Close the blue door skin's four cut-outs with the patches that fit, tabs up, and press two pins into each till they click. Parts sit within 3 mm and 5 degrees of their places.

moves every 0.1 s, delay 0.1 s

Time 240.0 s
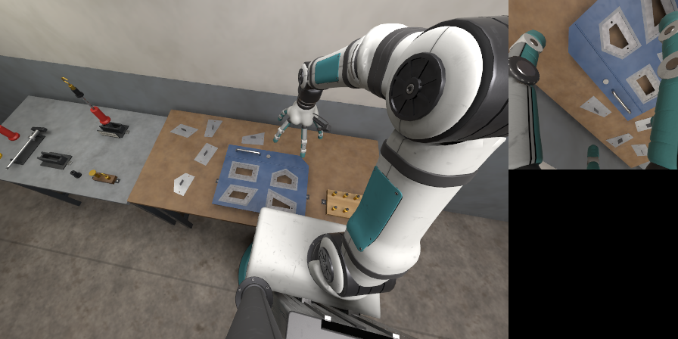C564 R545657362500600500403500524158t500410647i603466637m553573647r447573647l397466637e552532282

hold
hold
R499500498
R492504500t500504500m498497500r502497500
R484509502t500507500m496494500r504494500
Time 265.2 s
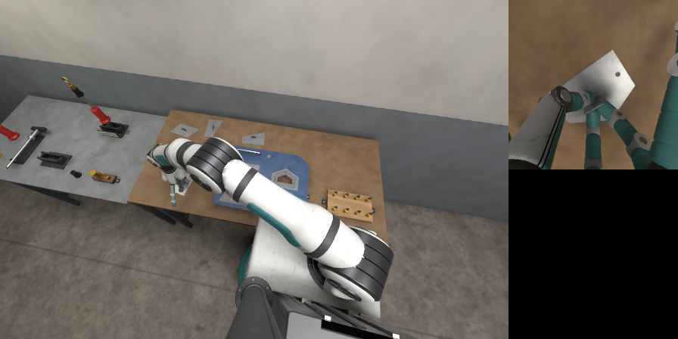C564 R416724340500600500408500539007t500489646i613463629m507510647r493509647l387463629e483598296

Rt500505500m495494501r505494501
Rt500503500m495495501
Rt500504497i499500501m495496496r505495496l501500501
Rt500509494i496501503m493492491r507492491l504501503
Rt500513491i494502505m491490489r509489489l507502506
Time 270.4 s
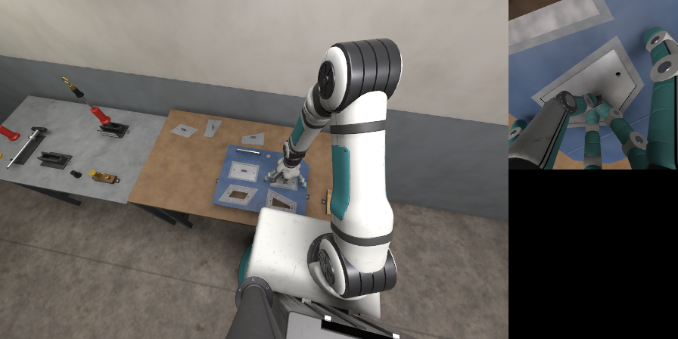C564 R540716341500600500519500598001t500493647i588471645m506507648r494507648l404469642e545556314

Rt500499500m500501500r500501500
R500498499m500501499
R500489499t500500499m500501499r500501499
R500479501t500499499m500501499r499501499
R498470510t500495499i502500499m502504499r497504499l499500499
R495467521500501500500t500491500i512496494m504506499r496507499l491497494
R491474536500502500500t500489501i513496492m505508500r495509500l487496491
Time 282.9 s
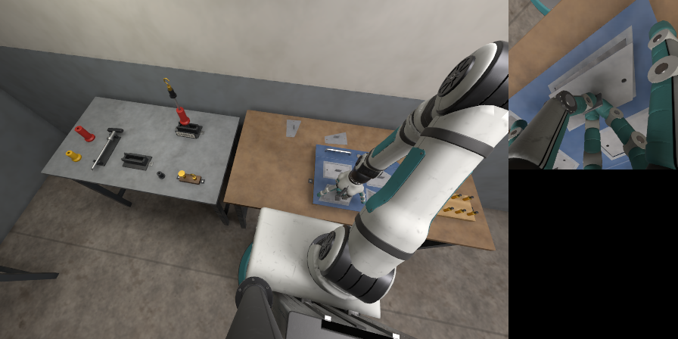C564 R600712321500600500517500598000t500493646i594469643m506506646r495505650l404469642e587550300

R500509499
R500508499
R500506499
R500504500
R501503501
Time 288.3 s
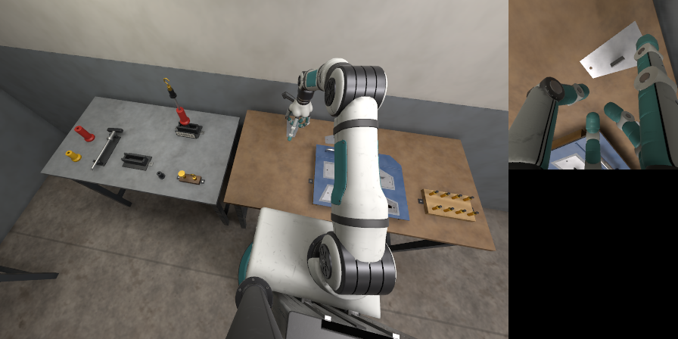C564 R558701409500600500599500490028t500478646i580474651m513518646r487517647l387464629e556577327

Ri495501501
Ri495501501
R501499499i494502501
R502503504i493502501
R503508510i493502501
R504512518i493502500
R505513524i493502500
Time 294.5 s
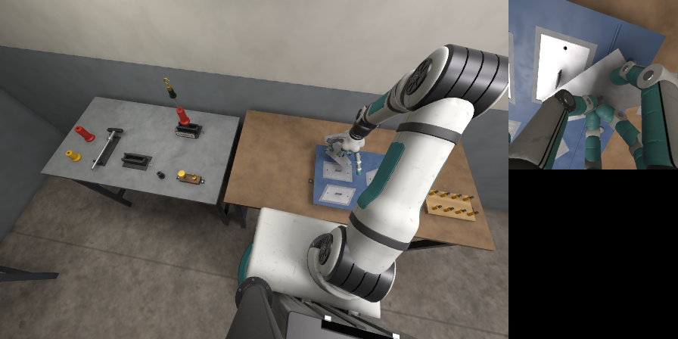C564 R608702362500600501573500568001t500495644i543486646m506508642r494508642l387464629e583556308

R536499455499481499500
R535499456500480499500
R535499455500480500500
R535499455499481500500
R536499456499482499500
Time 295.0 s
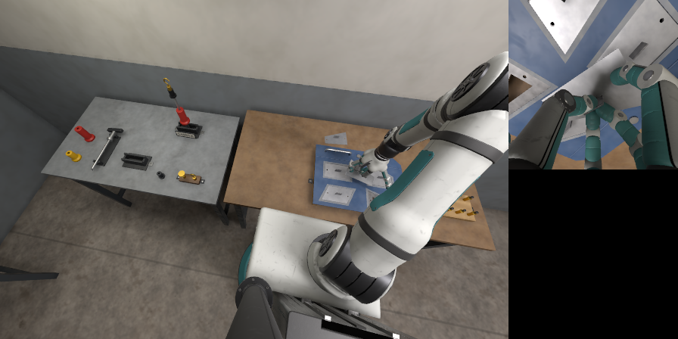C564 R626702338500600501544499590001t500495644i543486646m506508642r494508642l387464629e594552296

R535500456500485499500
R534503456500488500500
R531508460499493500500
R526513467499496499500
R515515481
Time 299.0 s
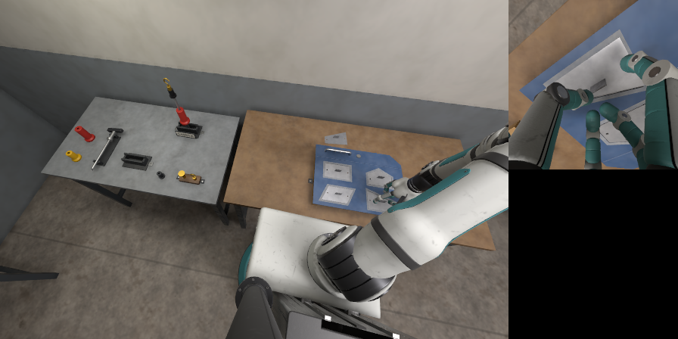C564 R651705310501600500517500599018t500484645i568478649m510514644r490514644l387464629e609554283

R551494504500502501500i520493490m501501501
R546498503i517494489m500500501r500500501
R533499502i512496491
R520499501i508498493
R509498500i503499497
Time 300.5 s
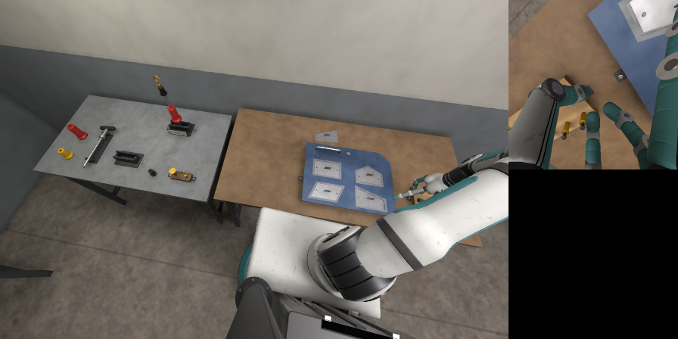C564 R677701312500600500519500598025t500480646i611464631m512517647r488517647l387464629e615562281

B497460500
B498472500
B500487500
hold
hold
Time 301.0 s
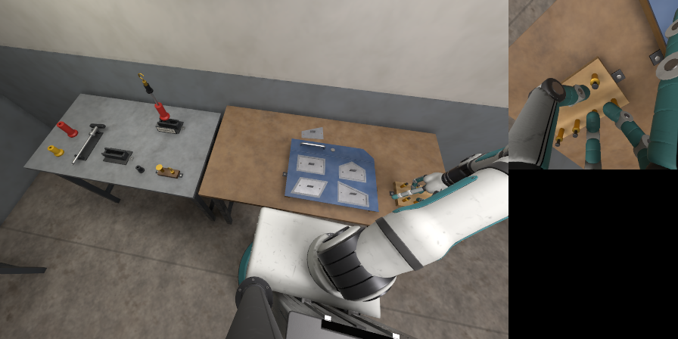C564 R675701313499600500519500598025t500480646i611464631m512517647r488517647l387464629e615562281

hold
hold
hold
hold
R499499500
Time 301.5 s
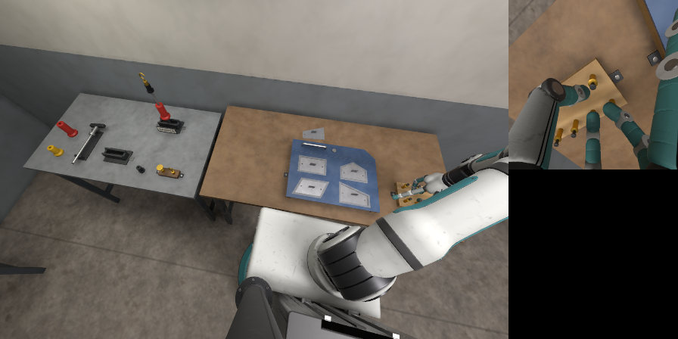C564 R677701312500600500519500598025t500480646i611464631m512517647r488517647l387464629e617562281

hold
hold
R499505499
R498511498
R498512498
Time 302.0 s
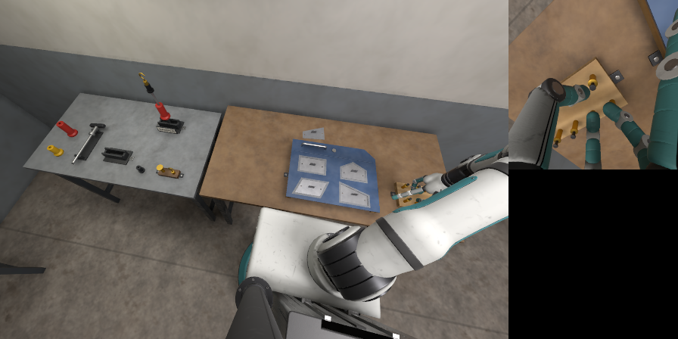C564 R677703312500600500519500598025t500480646i611464631m512517647r488517647l387464629e618563281

R498510498
R498506499
R499502499
R499500499
hold
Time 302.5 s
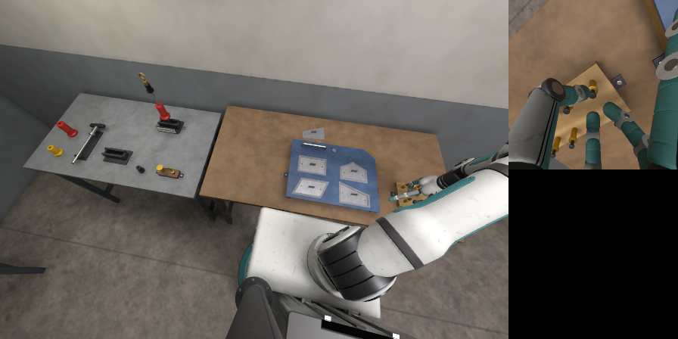C564 R677707312500600500519500598025t500480646i611464631m512517647r488517647l387464629e619565282

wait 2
R499503500
R500508500
R500515500
R500520500
R499519499
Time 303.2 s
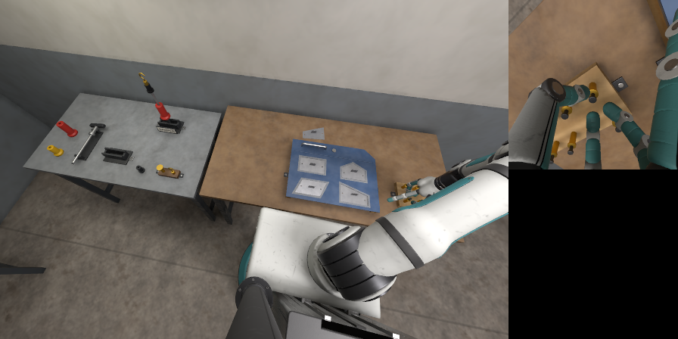C564 R677711312500600500519500598025t500480646i611464631m512517647r488517647l387464629e621568283

R498514499
R499507499
R500503500
hold
hold
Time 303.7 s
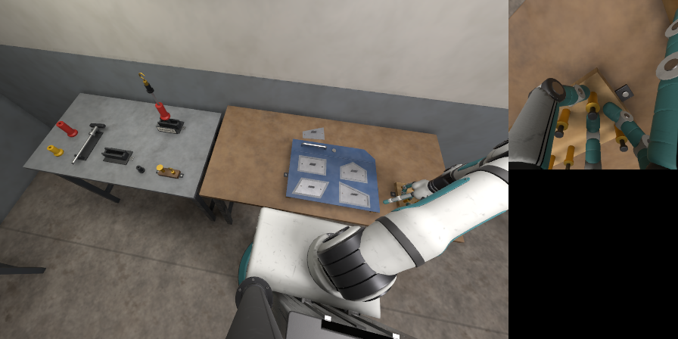C564 R677718312500600500519500598025t500480646i611464631m512517647r488517647l387464629e623573284

R498499499
hold
R499499499t500501500i502499498m499499500r501499500
R499500499t500504500m497496500r503496500
R499501499
Rt500504500m497496500r503496500
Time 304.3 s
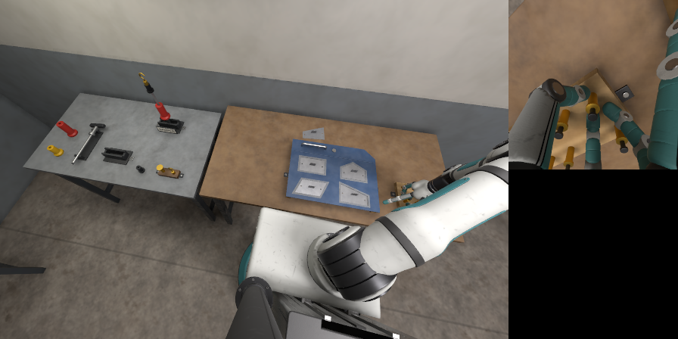C564 R677718312500600500519500598023t500481646i611464631m511516647r488516647l387464629e623573284

Rt500504500m497495500r503496500
R499499499t500504500m497495500r503496500
Rt500504501m497495500r504495500
Rt500499500m496495499r503497499
Rt500512492i499500500m492490492r507490492l502501502
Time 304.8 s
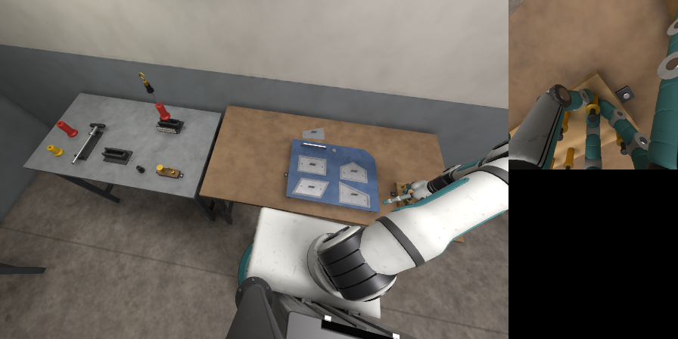C564 R677719312500600500519500598010t500486647i612464630m508510648r492510648l387464629e624574284

Rt500525481i497501503m486481483r514481483l505501505
Rt500534472i495502505m482476475r518476476l506502505
Rt500532473i494502505m482477477l506502505
Rt500529476i494502505m484479479r517478479l506502505
Rt500524482i494502505m486482484r514481483l506502505
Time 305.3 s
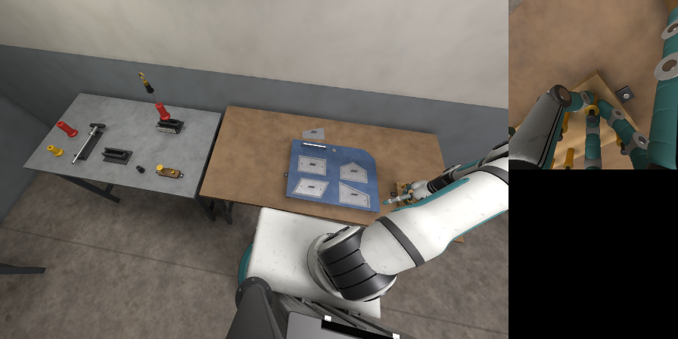C564 R677719312500600500519500598006t500488645i606466635m506508646r493509646l393465634e624574284

Rt500522485m487484486r513482485l506502504
R499493499l506502504
R499484499l506502504
R494473501i499500501l507502504
R486465505
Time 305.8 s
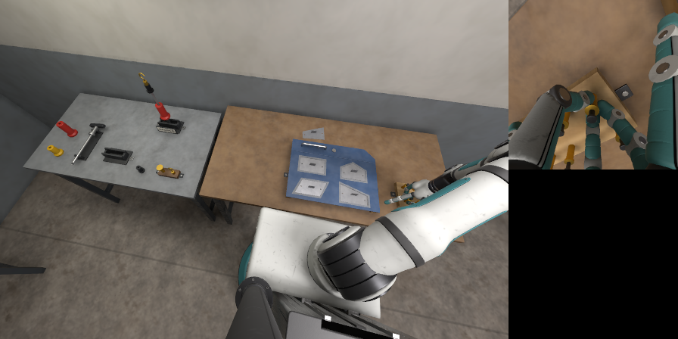C564 R677716312500600500519500598006t500488645i600468640m506508646r493509646l401468640e623572283

R473466511
R459475516l503501501
R450486520
R447493521l503501501
R447497521t500524482m486482484r515481483
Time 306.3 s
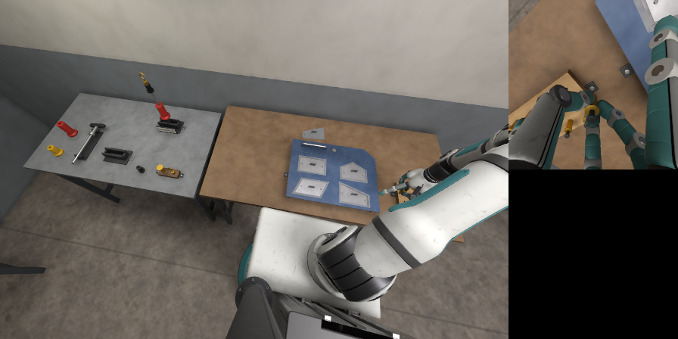C564 R661702319500600500519500598006t500488645i598468641m506508646r493509646l409470644e611557286

R447499521
R447499521t500523483m486483485r514481484l501500501
R447499521t500524483m486483484
R447499521t500526480m484480482r516478481
R448499521t500524483m486482484r514481483
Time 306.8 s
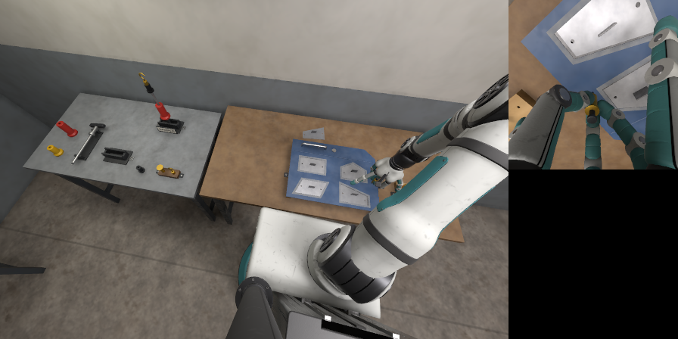C564 R633702331500600500519500598006t500488645i598468641m506508646r493509646l410471645e597551293

R448499521t500526480m484480482r516478481
R448499521t500529477m483478479r518476478
R447499521t500530475m482477477r518475476
R448499521
R448499521
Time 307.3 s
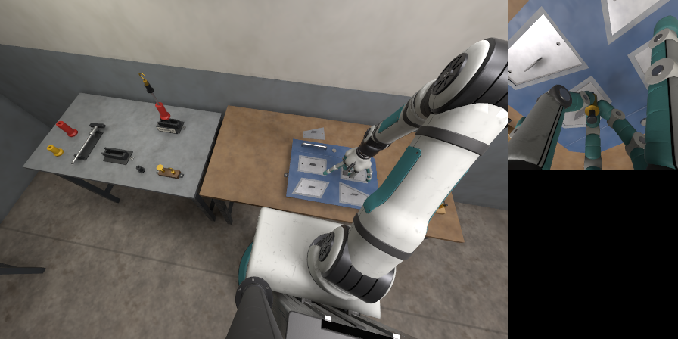C564 R605702343500600500519500598006t500489645i598468641m506508646r493509646l411471645e582549301

R448499521
R448500521
R448501521
R451504520
R456507517
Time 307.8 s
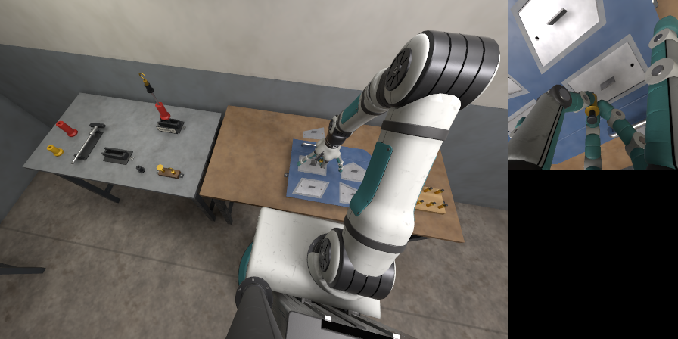C564 R577702355500600500519500598006t500489645i598468641m506508646r493509646l411471645e567550307

R469511512
R486515505
R497514501
R501508499
R501503499
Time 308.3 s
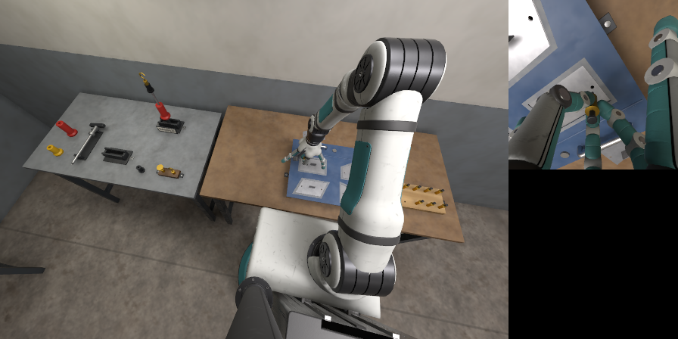C564 R564708361500600500519500598006t500489645i598468641m506508646r493509646l411471645e560555314

hold
hold
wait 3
R502499499
hold
Rt500529476m481478477r519475475
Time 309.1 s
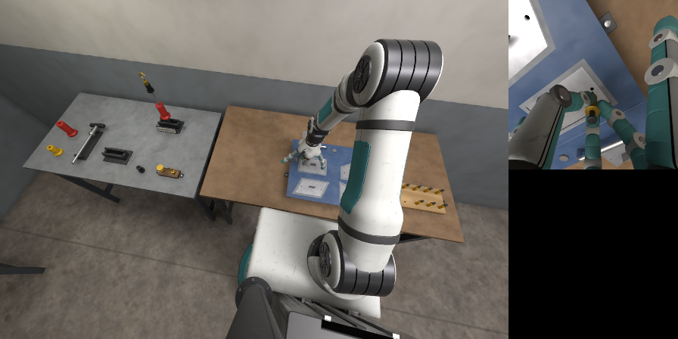C564 R564709361500600500519500598006t500489645i598468641m506508646r493509646l411471645e560556314

hold
hold
hold
R500501498
R500503498
R501504499
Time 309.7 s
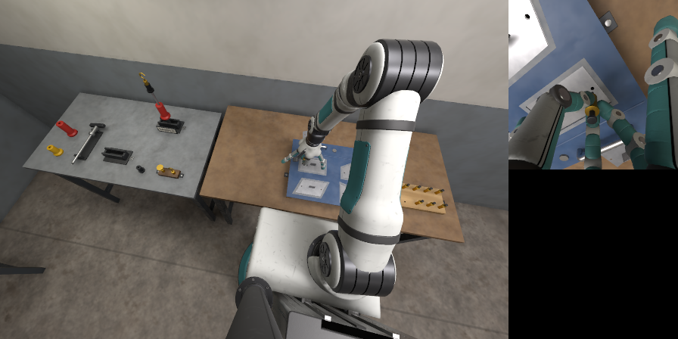C564 R564710361500600500519500598006t500489645i598468641m506508646r493509646l411471645e560556314

R501504499
R501505499
R500505499
R500504499
R501505498
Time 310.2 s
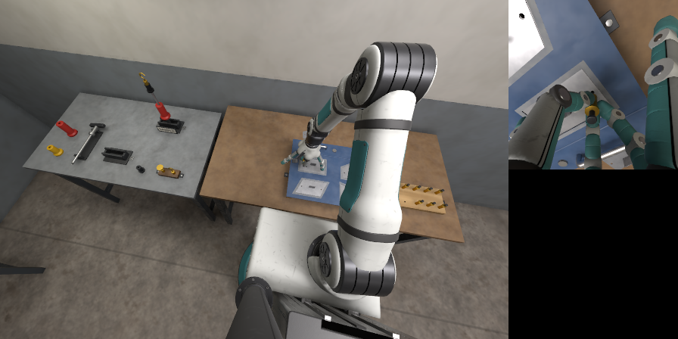C564 R564712361500600500519500598006t500489645i598468641m506508646r493509646l411471645e560558316

R501506498
R501507498
R500508498
R500508498
R500509498t499529478r520475475
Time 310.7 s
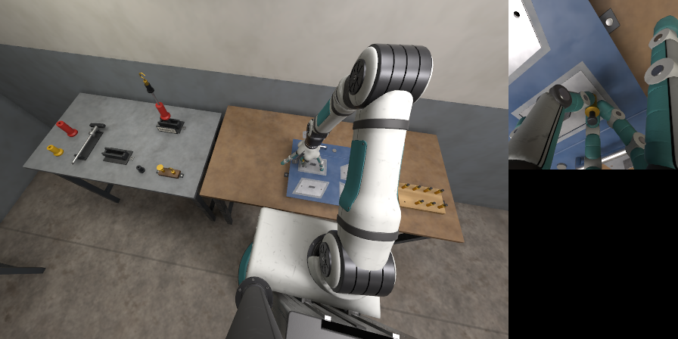C564 R564714362500600500519500598005t500489644i598468641m506508646r493509646l411471645e560560318

R501510497t500529476m483476477r519475477
hold
R501499499500500500500
R500496499
hold
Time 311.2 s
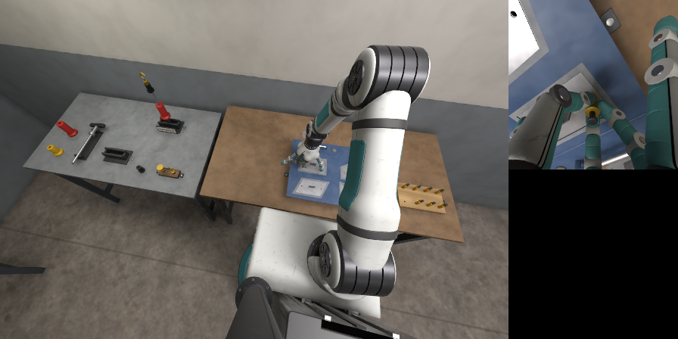C564 R564715362500600500519500598006t500489644i598468641m506508646r493509646l411471645e560560318

hold
hold
hold
R501498498t500525481m485480482r516479481
Rt500510494m494492494r506491494
R501499498t500499500i501500500m500501500r500500501
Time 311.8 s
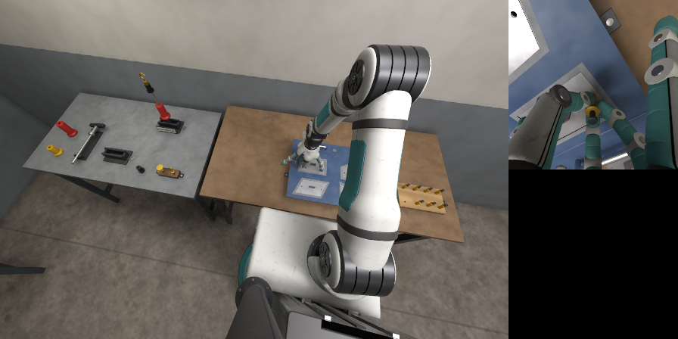C564 R564715361500600500519500598006t500489644i598468641m506508646r493509646l411471645e560560317

Rr499500500
Rt500500499m500500499r500500499
R500498498t500500499m500500499r500500499
R500489498t500498499i499500501m501501499r499502499
R502478498t500494500i504499497m504506499r496506499l493498496
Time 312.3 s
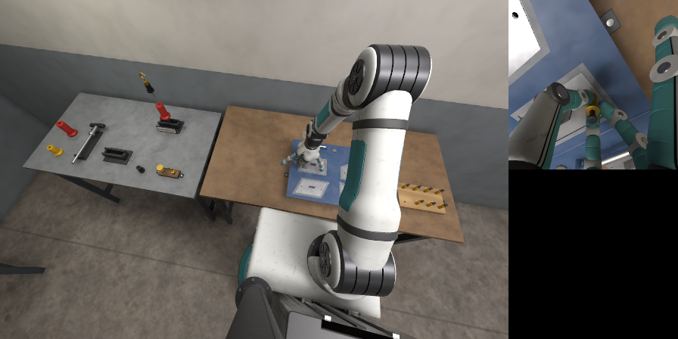C564 R564715361500600500519500598011t500486645i599468641m508510646r491511647l411471645e560560317

R506467498t500492501i509497493m505507500r496506499l487496492
R513461496i509497493l484495490
R529466491t500498501m502503501r499502500l487496491
R545476488499501500500t500501501i505498496m500500501r500500501l489497492
R553487486i504499496l492498493
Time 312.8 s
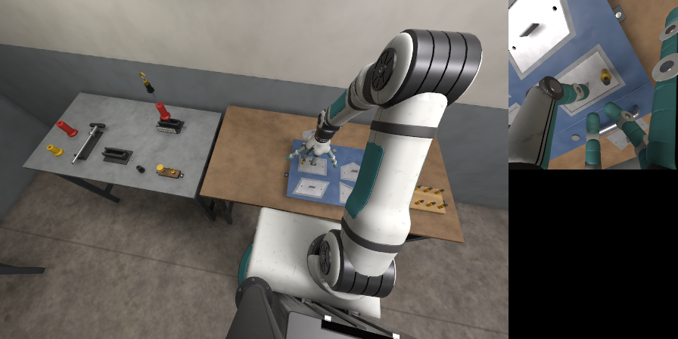C564 R573698359500600501519499598027t500478646i607465635m513517646r487517646l395466635e563549307

R555494486i504499496r501499500l495498495
R555498484l497499497
R555499484
R555500484
R555500485
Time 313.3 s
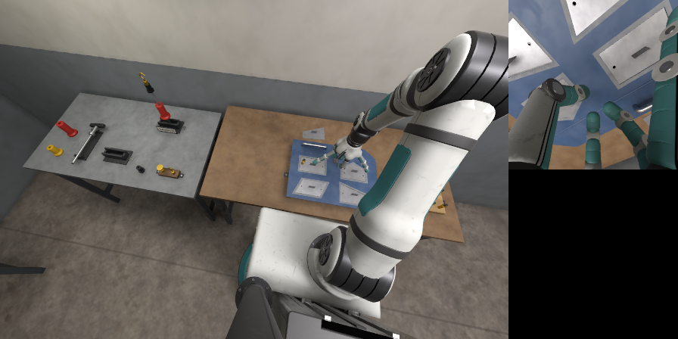C564 R601696351499600500520500598025t500480647i607465634m513517647r488517646l387463629e577547301

R555499485
R555499485
R555500484
R555500484
R555499485
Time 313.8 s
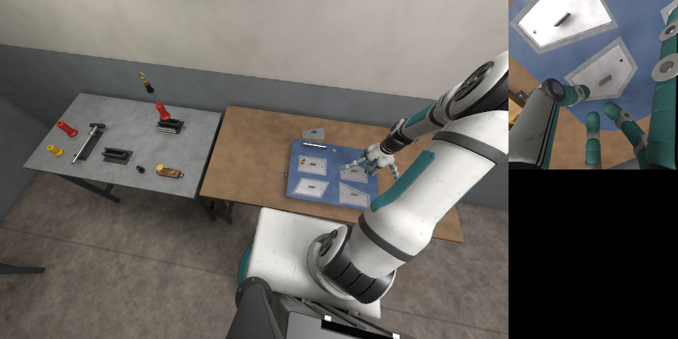C564 R631696343499600500520500598025t500480647i607465634m513517647r488517646l387463629e592550296

R554499485
R554499485
R554499485
R554501485
R553505485
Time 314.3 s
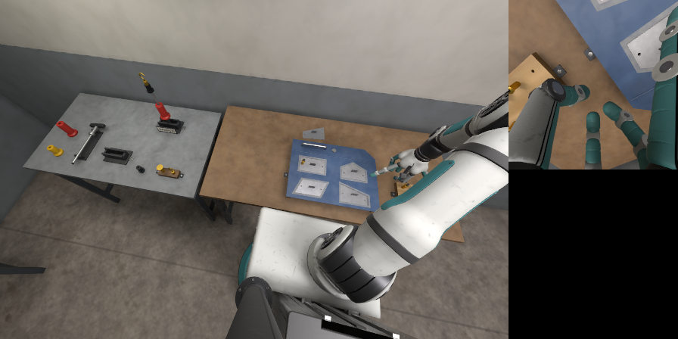C564 R660696335499600500520500598025t500480647i607465634m513517647r488517646l387463629e606557292

R549516486
R542526488
R526535492
R510539496
R500533499
